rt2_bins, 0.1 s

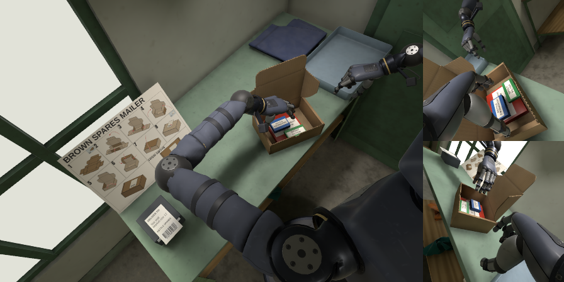R 467 -310 918, 12 31 -95, 49 81 32, 41, tips 15 8 124, 15 85 125, 6 43 74, -10 40 66, -22 39 59. L 484 -28 922, -1 -15 -99, 9 99 -15, 95, tips 15 8 124, 21 -102 125, 4 -102 126, -13 -102 122, -27 -99 105. Camera 69 321 1712, 51 -11 -86, -43 -89 -14

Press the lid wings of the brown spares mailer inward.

0 130 127 126 133 123 138 146 128 128 128 128 128 128 128 128 128 128 128 128 128 128 128 133 142 128 121 128 128 3 128 128 128 128 128 128 128 128 128 128 128 128 128 128 128
